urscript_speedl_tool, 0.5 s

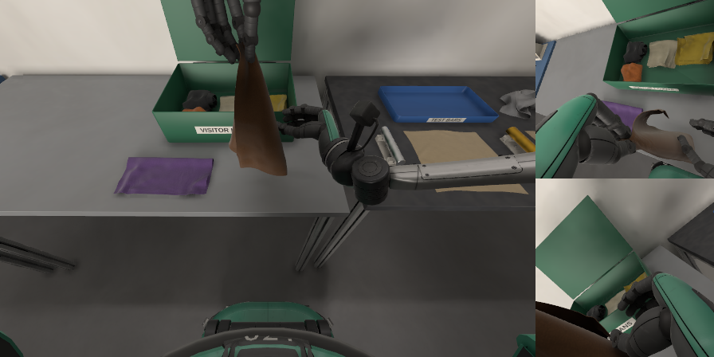R 36 280 364, -86 22 47, 48 1 88, 27, tips 15 26 124, 21 68 125, 4 67 125, -13 68 121, -27 70 109. L -32 132 335, 13 97 -21, 68 -24 -70, 0, tips 15 -40 126, 20 -51 126, 5 -48 125, -13 -47 122, -27 -48 109. Base. Head 0 46. Camera 475, 0 81 59, 100 0 0

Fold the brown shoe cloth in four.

speedl(in_tool([0.003, -0.001, 0.074, 0.00, 0.00, 0.00]), a=5) # right
rq_move(185) # right
set_thumb([0.000, 0.000, 0.000]) # right
set_index([0.000, 0.000, 0.000]) # right
set_middle([0.000, 0.000, 0.000]) # right
set_ring([0.000, 0.000, 0.000]) # right
set_little([0.000, 0.000, 0.000]) # right
speedl(in_tool([0.000, 0.000, 0.000, 0.00, 0.00, 0.00]), a=5) # left
rq_move(255) # left
set_thumb([0.000, 0.000, 0.000]) # left
set_index([0.000, 0.000, 0.000]) # left
set_middle([0.000, 0.000, 0.000]) # left
set_ring([0.000, 0.000, 0.000]) # left
set_little([0.000, 0.000, 0.000]) # left
set_base([0.000, 0.000, 0.000])
set_head([0.00, 0.00])
